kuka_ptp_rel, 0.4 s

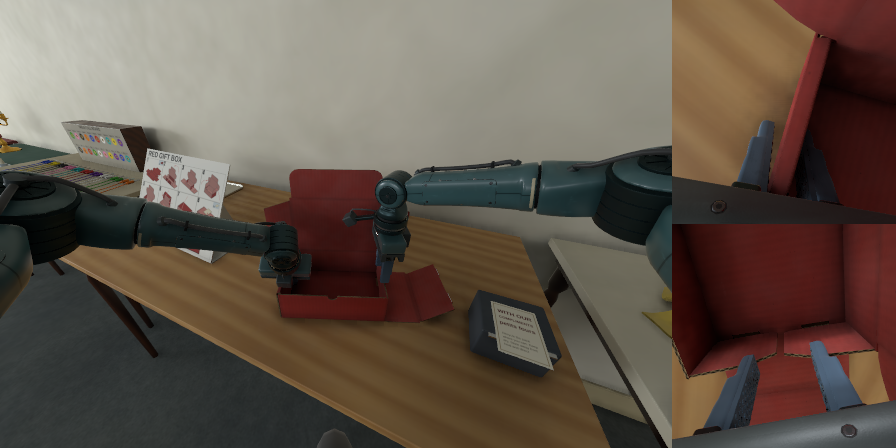R joints 107 24 -115 83 107 -74 -38, 520 -115 864, 2 1 -100, 100 2 2, 45. L joints 102 24 -120 97 69 -62 82, 547 120 804, 44 10 -89, 3 -100 -9, 19. Torso joints 293. Base. Camera 115 -1 1244, 85 0 -53, -1 -100 0

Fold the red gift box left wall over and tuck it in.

R: PTP_REL {A1 0.10, A2 0.19, A3 -0.03, A4 0.39, A5 -0.11, A6 0.11, A7 0.20}
R: GRIP(46.4)
L: PTP_REL {A1 1.87, A2 -0.32, A3 -0.18, A4 0.73, A5 1.56, A6 -0.53, A7 -0.13}
L: GRIP(35.8)
